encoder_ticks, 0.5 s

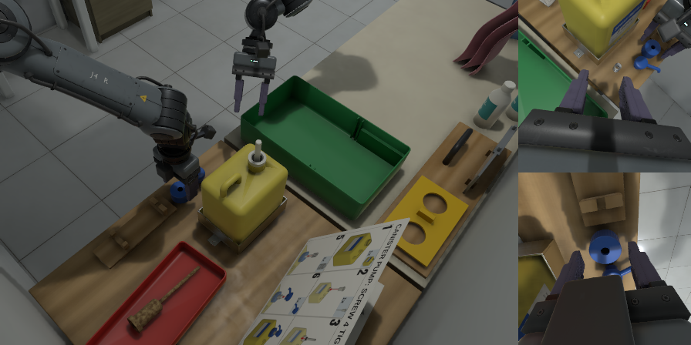R joints 59 42 -111 93 -48 -25 -144, 350 -241 45, 0 0 -100, -98 -18 0, 66. L joints 63 27 -122 113 0 -49 -97, 347 -32 168, 44 -48 -76, -74 -67 0, 45. Torso joints 620. Base. Camera 849 -504 887, -40 42 -82, 65 75 7
2717,2521,781,3104,1503,1768,407,66,2763,2361,659,3338,2049,1491,939,45,620,0,0,2048

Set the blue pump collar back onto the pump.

2688,2495,772,3046,1543,1777,379,66,2763,2361,658,3338,2050,1492,939,45,620,0,0,2048
